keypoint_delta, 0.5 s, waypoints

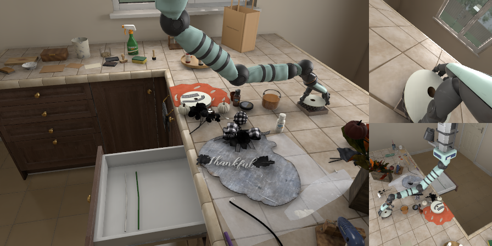R 673 706 1168, 0 100 0, 98 0 17, 96, tips 15 -20 119, 28 121 115, 5 116 120, -16 107 121, -39 100 104. Base. Camera 1672, 0 59 81, 100 0 0

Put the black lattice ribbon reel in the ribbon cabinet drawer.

R500490500t500510503i500491505m500494502r500505497l499505496 B500500500
